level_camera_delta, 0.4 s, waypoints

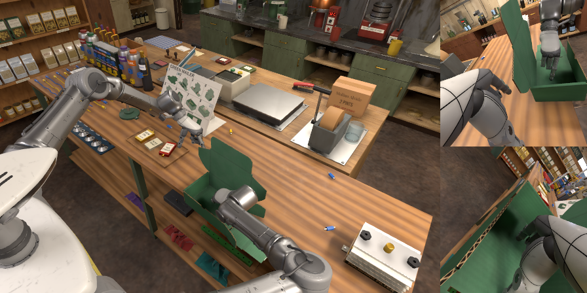R 23 922 666, 15 97 19, -74 -2 68, 75, tips 9 -12 132, 16 113 134, 6 47 80, -11 43 72. L -123 787 896, -5 98 -21, -97 0 25, 74, tips 9 10 133, 17 -112 134, 7 -47 80, -11 -44 72. Base. Camera 935, 0 65 76, 100 0 0

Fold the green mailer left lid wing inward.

R500511498497500498485t501505501i504488503m500500500r500500500 L477500433517493496499t500500500i500500500m500500500r500500500 B500500500
